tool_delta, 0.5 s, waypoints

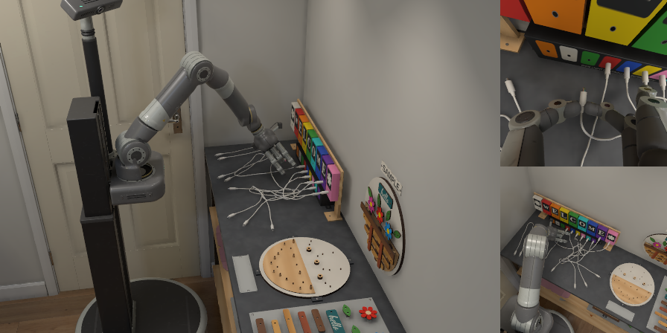R 131 1234 2173, 55 83 7, 28 -10 -95, 4, tips 0 -16 159, 30 103 174, 0 11 162, -30 94 176. Base. Camera 2144, 0 50 86, 100 1 0

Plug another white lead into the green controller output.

R534502543491499512496t500519487i500505497m500469476r500500500 B500500500
